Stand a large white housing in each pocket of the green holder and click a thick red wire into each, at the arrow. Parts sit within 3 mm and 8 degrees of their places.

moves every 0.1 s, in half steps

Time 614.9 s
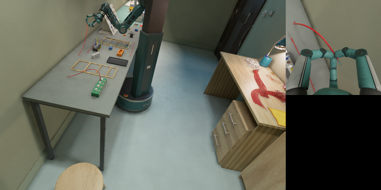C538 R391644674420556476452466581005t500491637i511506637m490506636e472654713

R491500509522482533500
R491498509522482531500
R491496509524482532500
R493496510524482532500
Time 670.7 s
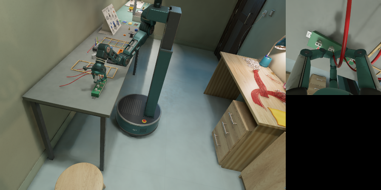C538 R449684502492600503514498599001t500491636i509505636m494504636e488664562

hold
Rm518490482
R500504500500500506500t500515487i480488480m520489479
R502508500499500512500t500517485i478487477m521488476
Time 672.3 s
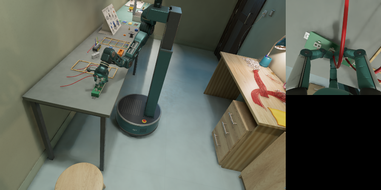C538 R451689502479598502514501599001t500491636i508505635m493504636e494670564

hold
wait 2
R496506500
R496504500t500514489i482489483m518490482
Rt500505497i493496496m507496495
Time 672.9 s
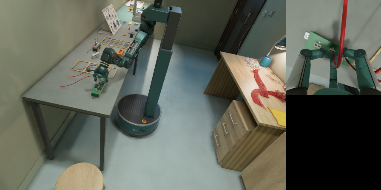C538 R451689502479598502514500599001t500491636i508505636m493504636e494670564

Rt500499500i499500500m500500501
Rt500498500i501500500m499501500
R498504500t500498500i501501500m498501500
Rt500498500i502501500m498501500
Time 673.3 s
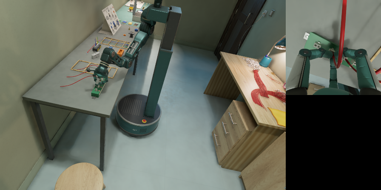C538 R450689502479598503514500599004t500489636i510506636m492504636e494670564

Rt500494500i505503500m493504500
Rt500489500i510506500m488507500
Rt500491500i508505500m490506500
Ri505503500
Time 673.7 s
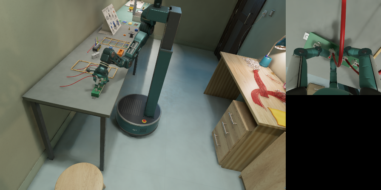C538 R450689502479598503514500599024t500479636i518510636m483510636e494670564

hold
hold
R502498500
R512494501500500504500
R526488502501500508500
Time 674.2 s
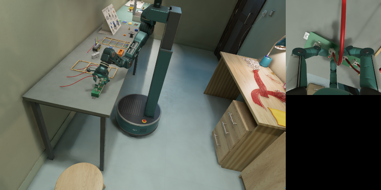C538 R451689502479598503514500599028t500477636i519511636m480511636e495671564

R542480501505500520500
R552474495504500530500
R547478493504500530500
R532484496505500522500
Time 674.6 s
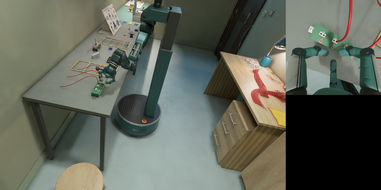C538 R460684502461592505514500599028t500477636i519511636m480511636e505674563

R516492499
R504498500
R500500500500500500500
hold
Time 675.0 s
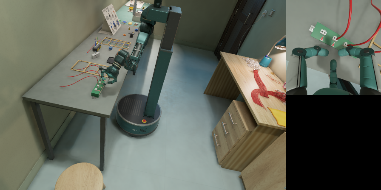C538 R462683502456590506514500599028t500477636i519511636m480511636e507674562

R502500498500498502500t500501500
R504498496505492508500t500503499i497498499m503498499
R508496495511484517500t500501500i499500500m501499500
R512494493518474527500t500502500i498499499m502499499
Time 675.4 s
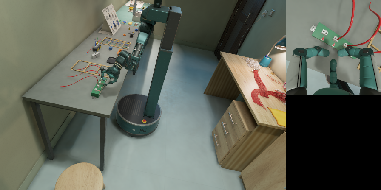C538 R463682501450586507508497600025t500479636i518510636m482510636e509675562

R517492491522466533500t500499501i501500501m500500501
R519490489524464536500
R519490489526464536500
R519490491526464536500
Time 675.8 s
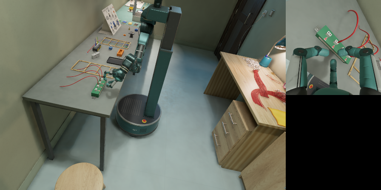C538 R466680499428569505485478596026t500479637i518511637m482510637e516677563

R517490491526464536500
R517492491526464536500
R517492491526464536500
R517492491526464536500
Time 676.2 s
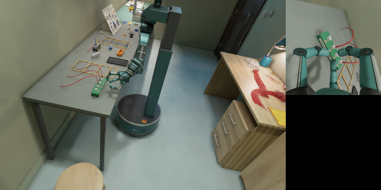C538 R469677496412548494469454583026t500479637i518511637m482511637e521681567

R517492491526464536500
R515492491526466536500
R515490491528466536500
R514490493528466536500
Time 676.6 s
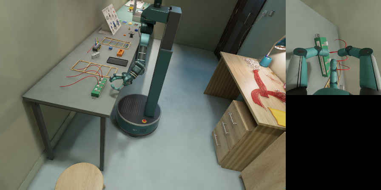C538 R473675494406525477466430562026t500479637i518511637m482510637e525685572

R514490493528466534500
R514490493528466536500
R515490491528466536500
R513490491530466534500
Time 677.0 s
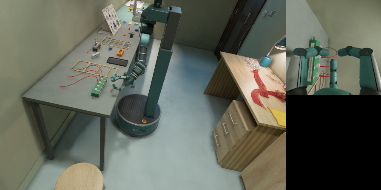C538 R476672491410508457474411537026t500479637i518511637m482510637e526688578

R513490491530466536500
R512490493530466536500
R512488493530466536500
R512488493530466534500
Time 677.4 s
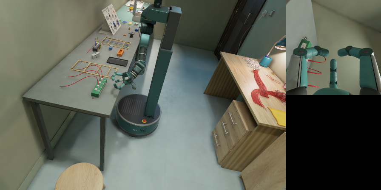C538 R479670489422499438491401514026t500479637i518511637m482510637e526691582

R513488491530468534500
R513488491530468536500
R513488491530468536500
R513488491532468534500
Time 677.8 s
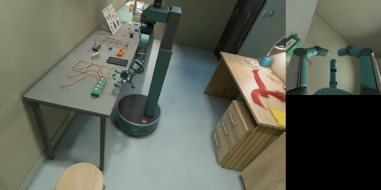C538 R482667487443497418520402490026t500479637i518511637m482510637e525691584

R513488491532468534500
R513488489532468534500
R513486489532468536500
R513484489532468536500
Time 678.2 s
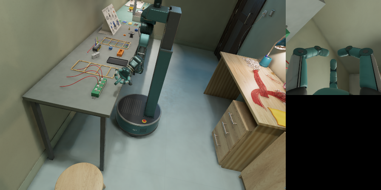C538 R486664484464506407548415476026t500479637i518511637m482510637e523690582

R513486489534468534500
R513486489534468534500
R515486489532468534500
R515484489534470534500
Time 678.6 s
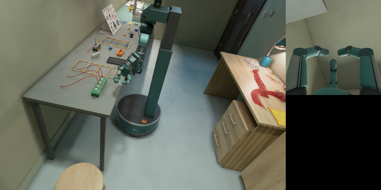C538 R489662481483523404573438472026t500479637i518511637m482510637e520687575

R513484489534470534500
R513486489534470534500
R515486487534470534500
R517486487534470534500
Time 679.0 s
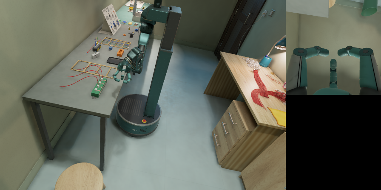C538 R493659479495544410591466478026t500479637i518511637m482510637e519680566

R515484487536470534500
R515484487536470534500
R515486487536470534500
R515486487536472534500
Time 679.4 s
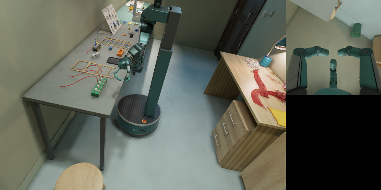C538 R496657477500563423599491492026t500479637i518511637m482510637e519672556

R517484487536472534500
R517486487536472532500
R517486487534472532500
R515490489526478526500
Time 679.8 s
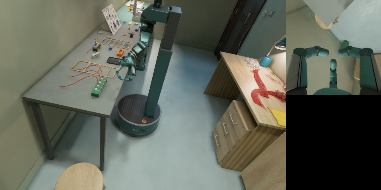C538 R499654474496582443598515515026t500479637i518511637m482510637e523662548

R508492493519484519500
R504496496511492511500
hold
hold
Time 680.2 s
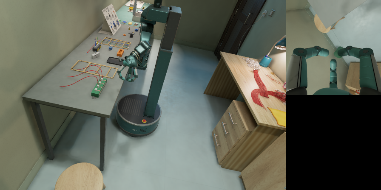C538 R501653473491588453593524527026t500479637i518511637m482510637e524659546

hold
B499500494
B497500483
B495500469
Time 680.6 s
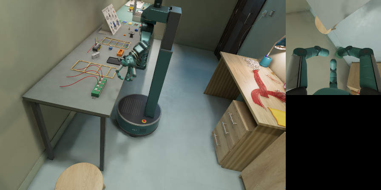C538 R497653475489588453594524524026t500479637i518511637m482510637e524659546

R498498502 B493500457
B492500447
B490501439
B489501432
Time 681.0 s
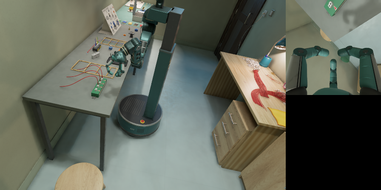C538 R477653485482588455597524508026t500479637i518511637m482510637e516659550

R500500502 B488501428
B488501424
B487501422
B488501424
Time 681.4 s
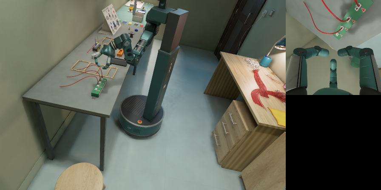C538 R455653503472588461596524485026t500479637i518511637m482510637e508659558

B488501428
B489501433
B490501440
B492501449
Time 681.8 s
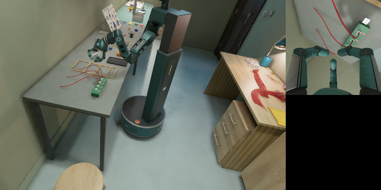C538 R439653522465588467591524467026t500479637i518511637m482510637e501659566

B493500459
R500500498 B495500470
B497500482
B500500492
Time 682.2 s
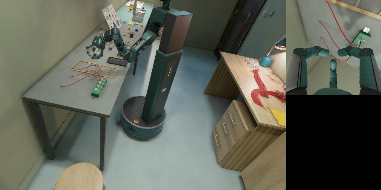C538 R434653531462588470588524460026t500479637i518511637m482510637e499659570

R500500498 B504500491
R500500500 B511500479
B517500464
R495500508 B523499452
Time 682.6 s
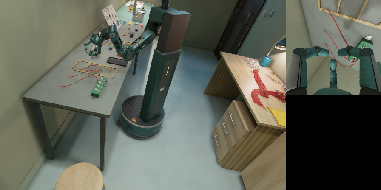C538 R425653544460588473585524453026t500479637i518511637m482510637e494659577

B527499441
B531498433
B534498428
R502498504 B535498426
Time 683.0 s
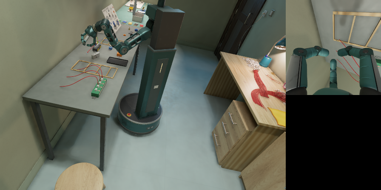C538 R406653585456588482574524437026t500479637i518511637m482510637e482659602

B535498425
B535498426
B532498431
B529498438
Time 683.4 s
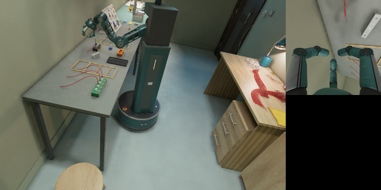C538 R397653631453588491559524423026t500479637i518511637m482510637e473659631

R500500496 B525498447
B519499461
B513499474
R502498494 B506499487
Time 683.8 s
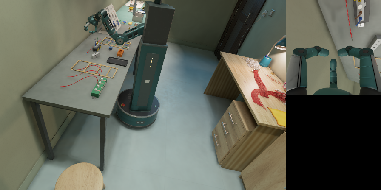C538 R395653655452588496550524417026t500479637i518511637m482510637e472659649

R501498492
hold
hold
hold
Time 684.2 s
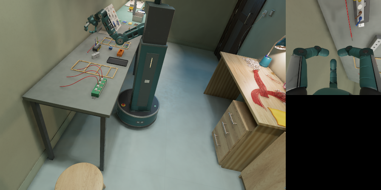C538 R395653654452588497550524417026t500479637i518511637m482510637e472659650

hold
hold
hold
R501518492505490492500 B500500500
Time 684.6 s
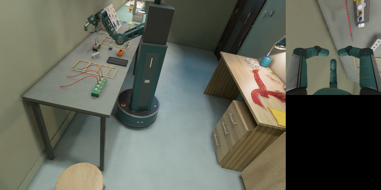C538 R395653654452588497550524417026t500479637i518511637m482510637e472659650

R503540486509480485500
R503562478512470477500
R504576470514462471500
R504584466514458469500
